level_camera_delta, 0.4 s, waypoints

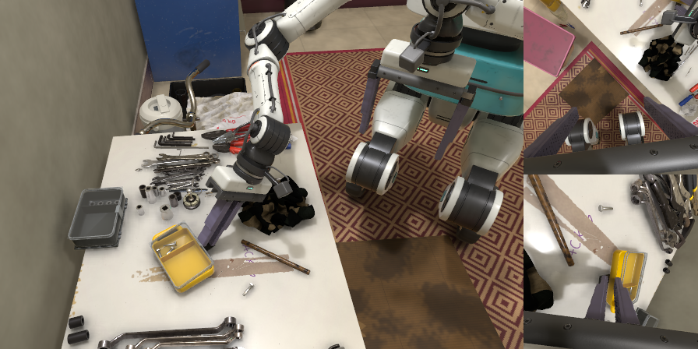R -116 672 461, -50 79 -36, -64 -62 -46, 13. L 251 457 530, 0 100 0, -86 0 52, 128. Camera 707, 0 72 69, 100 1 0

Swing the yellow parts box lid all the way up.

R500499500492500511513 L500500500
